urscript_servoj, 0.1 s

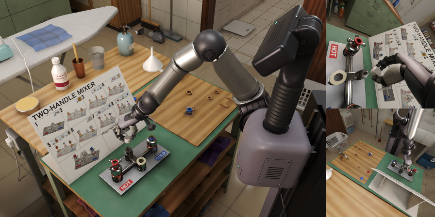R joints 148 -2 -5 117 -61 10 55, 511 -157 134, -1 0 -100, 99 12 -1, 20, tips 12 24 104, 20 57 105, 5 57 105, -8 36 47. Torso joints 749. Base. Camera 302 625 1000, 7 -74 -67, -100 -9 -1
servoj([2.5885, -0.0299, -0.0856, 2.0427, -1.0575, 0.1812, 0.9514])
rq_move(191)
set_thumb([0.012, 0.024, 0.104])
set_index([0.020, 0.057, 0.105])
set_middle([0.005, 0.057, 0.105])
set_ring([-0.008, 0.036, 0.047])
set_torso([0.749])
set_base([0.000, 0.000, 0.0000])

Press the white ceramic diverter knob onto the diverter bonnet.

servoj([2.5806, -0.0501, -0.0800, 2.0379, -1.0382, 0.1898, 0.9537])
rq_move(238)
set_thumb([0.014, 0.047, 0.095])
set_index([0.019, 0.046, 0.101])
set_middle([0.005, 0.044, 0.100])
set_base([0.000, 0.000, 0.0005])
